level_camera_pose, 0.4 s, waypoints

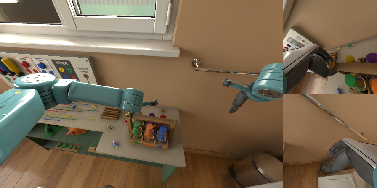R 392 350 289, 0 100 0, 74 0 67, 40, tips 15 20 124, 21 74 126, 4 74 125. L -63 440 326, 0 100 0, 46 0 -89, 22, tips 15 -28 124, 21 -66 125, 4 -64 125. Base. Camera 641, 0 69 72, 100 0 0
R598587322500600500574500567040t500500500i500500500m500500500 L484610331500600500546500411022t500500500i500500500m500500500 B500500500

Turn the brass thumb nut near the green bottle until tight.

R598588322500600500574500567040t500499500 L484610331500600500523500403003t503474492i499515495m500508497
